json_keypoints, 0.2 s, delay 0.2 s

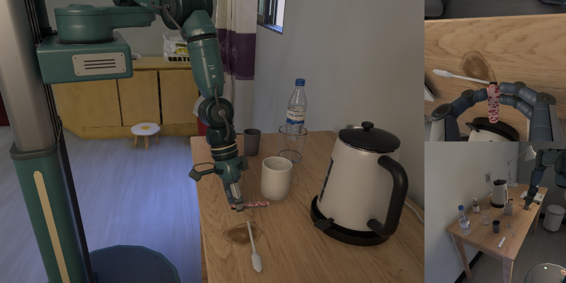R 334 -343 39, 15 -29 -94, 21 94 -26, 12, tips 0 -16 109, 10 11 109, -10 10 110. Camera 76 -887 496, 30 85 -43, 94 -33 0
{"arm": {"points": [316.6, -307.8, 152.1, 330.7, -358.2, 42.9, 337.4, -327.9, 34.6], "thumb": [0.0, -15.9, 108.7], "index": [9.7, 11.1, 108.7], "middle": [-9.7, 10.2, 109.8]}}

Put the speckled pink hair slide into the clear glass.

{"arm": {"points": [316.7, -307.6, 153.9, 332.7, -351.9, 43.1, 337.1, -333.0, 38.0], "thumb": [0.0, -11.7, 106.5], "index": [9.7, 8.6, 107.5], "middle": [-9.7, 6.4, 107.4]}}
